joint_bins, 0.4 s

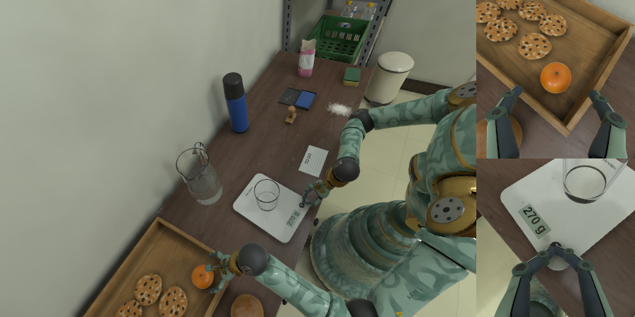R joints 58 8 -81 111 27 -79 137, 334 150 44, 42 46 -78, 74 -67 0, 0, tips 0 -5 96, 0 2 97. L joints 31 59 -10 88 -146 72 -50, 475 472 99, 56 39 -74, 57 -82 0, 74, tips 0 43 96, 0 -42 97. Torso joints 329. Camera 308 465 757, 36 -43 -83, -86 -49 -12

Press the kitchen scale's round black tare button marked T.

122 127 125 119 122 137 126 0 128 125 130 128 133 131 128 128 128 128 128 128 128 225 128 128 128 128 128 128 128
